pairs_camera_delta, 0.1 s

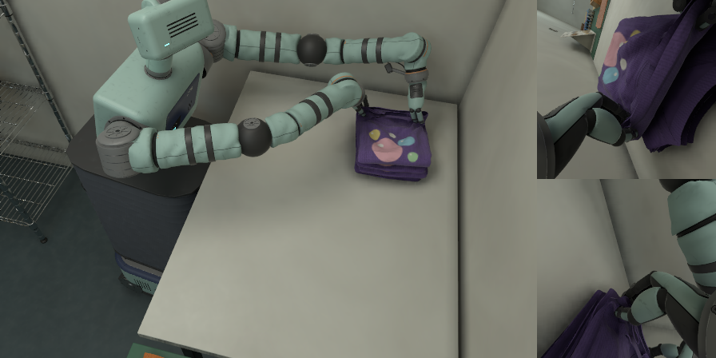R 282 -201 1358, 47 58 67, 15 -80 58, 4, tips 12 31 104, 17 47 105, 3 48 105. L 439 -179 1339, 38 54 75, 15 -84 52, 2, tips 12 -31 104, 18 -46 105, 3 -46 105. Base. Camera 1018, 0 -62 -79

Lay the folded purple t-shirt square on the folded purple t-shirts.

R: position x=+0 y=-2 z=+1 rotation rx=+1.0 ry=-0.1 rz=+0.0 grip=-4 thumb thumb_x=+1 thumb_y=+5 thumb_z=-1 index index_x=+0 index_y=-3 index_z=-1 middle middle_x=+0 middle_y=-1 middle_z=+0 | L: position x=+0 y=+0 z=+2 grip=-2 thumb thumb_x=+1 thumb_y=-4 thumb_z=-1 index index_x=+0 index_y=+2 index_z=-1 middle middle_x=+0 middle_y=-1 middle_z=+0 | base forward=+0 left=+0 turn_left=+0.0
